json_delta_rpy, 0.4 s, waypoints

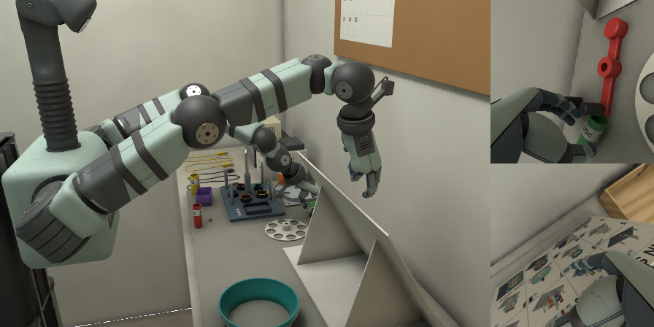R 633 -161 301, 8 72 -69, 19 -69 -70, 81, tips 13 -11 103, 20 89 104, 5 90 105, -8 34 55. L 665 200 48, 12 37 -92, -95 31 0, 34, tips 13 -16 104, 20 -63 105, 5 -62 105, -8 -34 56. Base. Camera 285 -908 620, 15 93 -35, 98 -18 -5

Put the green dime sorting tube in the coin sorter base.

{"right": {"position": {"x": -0.4, "y": 0.1, "z": 0.2}, "thumb": {"thumb_x": -0.1, "thumb_y": 0.3, "thumb_z": 0.1}, "index": {"index_x": 0.1, "index_y": 0.1, "index_z": 0.0}, "middle": {"middle_x": 0.1, "middle_y": 0.0, "middle_z": 0.0}, "ring": {"ring_x": 0.3, "ring_y": -0.6, "ring_z": 0.3}}, "left": {"position": {"x": 0.2, "y": 0.4, "z": -19.1}, "thumb": {"thumb_x": 0.1, "thumb_y": 0.1, "thumb_z": 0.0}, "index": {"index_x": -0.1, "index_y": 0.5, "index_z": -0.1}, "middle": {"middle_x": 0.0, "middle_y": 0.1, "middle_z": 0.0}, "ring": {"ring_x": 0.0, "ring_y": 0.0, "ring_z": 0.1}}, "base": {"forward": -0.2, "left": -0.2, "turn_left": 0.0}}
